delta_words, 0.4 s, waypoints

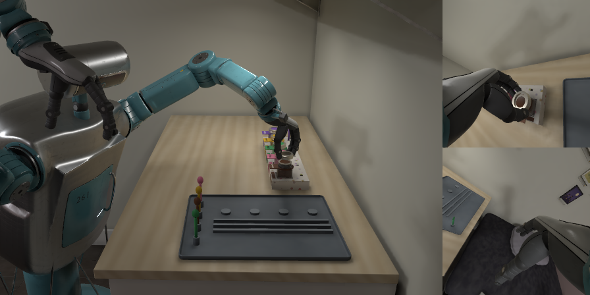R -232 206 642, 0 100 0, 94 0 -34, 96, tips 15 -12 123, 21 106 124, 4 106 125. L 189 448 1134, 1 100 0, -73 0 -69, 39, tips 15 -20 124, 24 -74 125, 6 -74 125. Base. Camera 566, 0 36 93, 100 0 0

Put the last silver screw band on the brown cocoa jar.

R right 0 L right 4 down 6 away 24 ccw 16 close 15t502481496i499510498m500510497 B500500500
